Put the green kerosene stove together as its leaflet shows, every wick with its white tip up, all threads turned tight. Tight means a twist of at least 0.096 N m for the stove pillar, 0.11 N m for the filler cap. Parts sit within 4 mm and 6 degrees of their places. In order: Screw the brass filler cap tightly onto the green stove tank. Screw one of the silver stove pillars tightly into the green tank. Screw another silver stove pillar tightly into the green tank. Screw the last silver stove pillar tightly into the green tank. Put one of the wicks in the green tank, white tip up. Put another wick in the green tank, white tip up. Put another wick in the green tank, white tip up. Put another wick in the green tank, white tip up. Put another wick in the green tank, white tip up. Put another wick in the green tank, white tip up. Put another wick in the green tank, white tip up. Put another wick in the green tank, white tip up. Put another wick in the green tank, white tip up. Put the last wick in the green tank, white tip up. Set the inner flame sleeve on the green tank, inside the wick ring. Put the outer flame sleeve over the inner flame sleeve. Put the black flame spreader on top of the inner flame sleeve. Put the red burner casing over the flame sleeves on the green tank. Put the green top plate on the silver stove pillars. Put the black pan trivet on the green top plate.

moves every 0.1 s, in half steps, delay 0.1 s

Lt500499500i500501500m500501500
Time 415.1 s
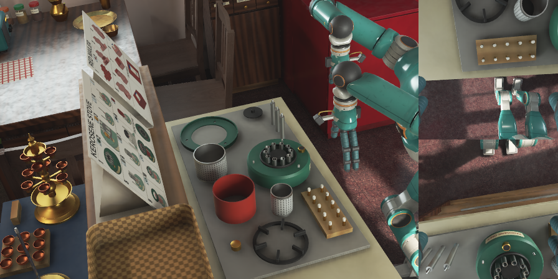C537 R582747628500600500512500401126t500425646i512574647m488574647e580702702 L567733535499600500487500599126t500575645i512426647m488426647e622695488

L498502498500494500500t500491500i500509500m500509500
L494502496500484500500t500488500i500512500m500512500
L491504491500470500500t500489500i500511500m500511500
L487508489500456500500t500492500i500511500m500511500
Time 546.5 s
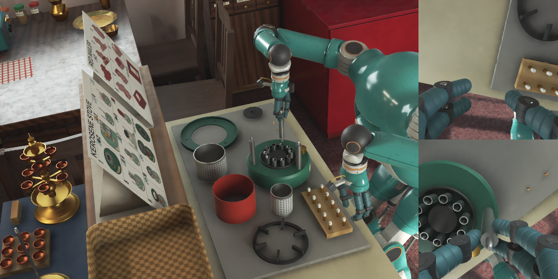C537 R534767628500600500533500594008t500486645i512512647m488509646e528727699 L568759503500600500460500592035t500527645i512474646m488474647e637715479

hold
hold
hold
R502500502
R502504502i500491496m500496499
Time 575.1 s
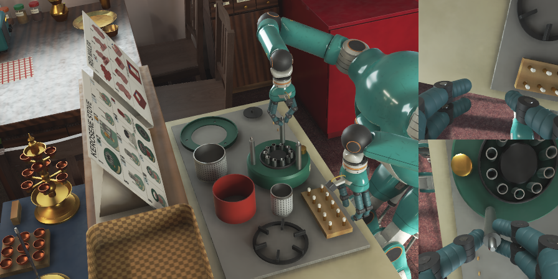C537 R536771628501600500403501475006t500489645i512513646m488512646e532715702 L568759503500600500460500592035t500527645i512474646m488474647e637714479

R498498498500510502500
R498498498500510500500
R498498498498510500500
R500500500500498500500
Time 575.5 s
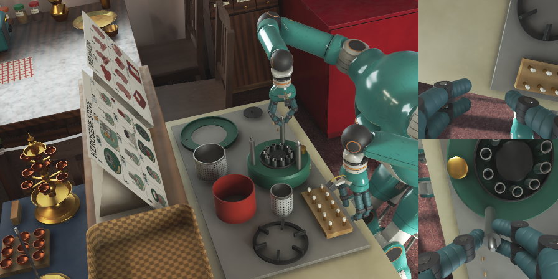C537 R536771628500600500402500482006t500489645i512512646m488512646e532715702 L568759503500600500460500592035t500527645i512474646m488474647e637714479

hold
hold
hold
hold
Rt500513494i500492497m500491497 L494510520500502500500t500496500i500504500m500505499
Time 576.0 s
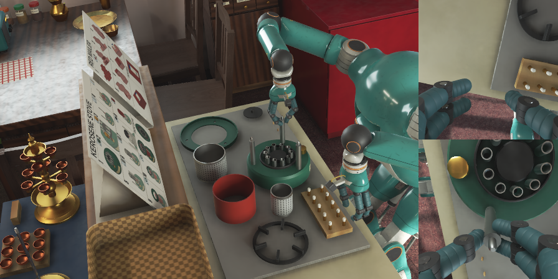C537 R536771628500600500402500480006t500489645i512512646m488512646e532715702 L568759503500600500460500592035t500527645i512474646m488474647e637714479

R500498500t500504498i500497499m500497499 L489522541500506500500t500492500i500508500m500508499
R500496500t500499500i500501500m500501500 L483534569500510500500t500497499i500503499m500504499
Rt500498500i500502500m500502500 L477544589500510500500t500498500i500502500m500502500
R500496500t500497500i500503500m500503500 L474548598500512500500t500496500i500504500m500504500
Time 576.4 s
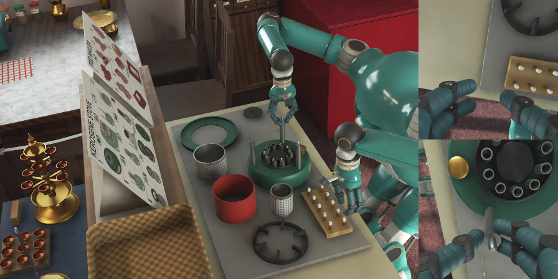C537 R536771628500600501402500480010t500487646i512514647m488514647e532715702 L564766517500600500465500594025t500522645i512479646m488479646e628712480

R500492500t500496500i500504500m500504500 L474548600502514500500t500497501i500504501e418480518
R500478500t500492500i500507500m500507500 L474550600502514500500t500496500i500504500m500504500e412478525
R500456502i500505500m500505500 L474548598500512500500
R495426510i500502500m500502500 L474550600500512500500t500492497i500506498m500506498
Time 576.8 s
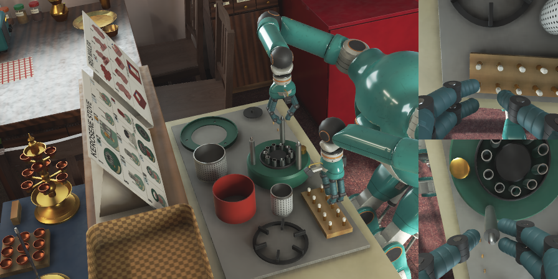C537 R536766628500600500402500480023t500480646i512520647m488520647e533713702 L558777539501600499475501597017t500517645i512483647m488484646e608708486

R488406523 L472550600502512502500t500499500i500502500m500501500
R474428556 L474550600502512502500t500495499i500504499m500503499
R459468587 L477546595502512500500t500501501i500499501m500499501e405508563
R452506603 L480536575502510500500t500502501e430504555
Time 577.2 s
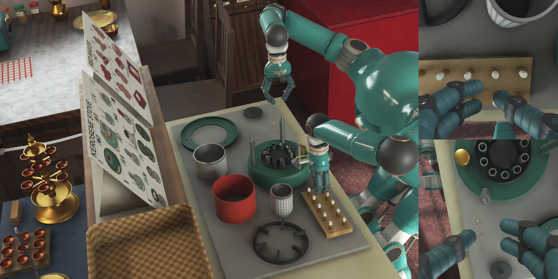C537 R530751640500600500402500480025t500478646i512520647m488520647e539710712 L552788561500600500484500599009t500513644i512487646m488486646e585709498

R450526605 L486526551502508500500
R450534603 L492512525
R450534601
R452532601
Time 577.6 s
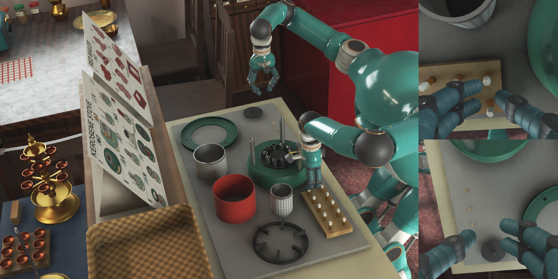C537 R518759665500600500402500480025t500478646i512520647m488520647e552715728 L550792568500600500488500599013t500516645i512486647m488485646e579710503

R454532599 L502500498
R462526579
R474518554
R486508527
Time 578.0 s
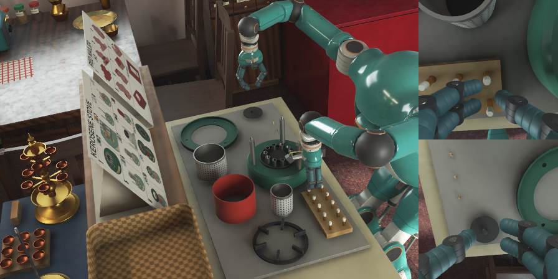C537 R510764681500600500402500480025t500478646i512520647m488520647e560717735 L551792568500600500488500599013t500516645i512486647m488485646e579710503

R495502508
hold
hold
hold
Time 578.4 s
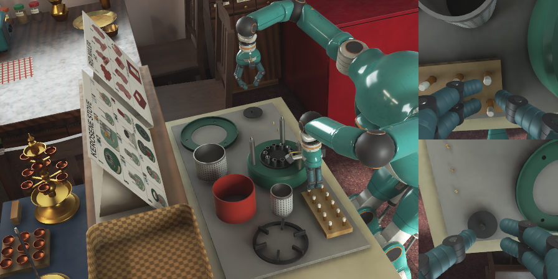C537 R510764681500600500402500480025t500478646i512520647m488520647e560717735 L551792568500600500488500599013t500516645i512486647m488485646e579710503

hold
R500500498
hold
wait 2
L498512498
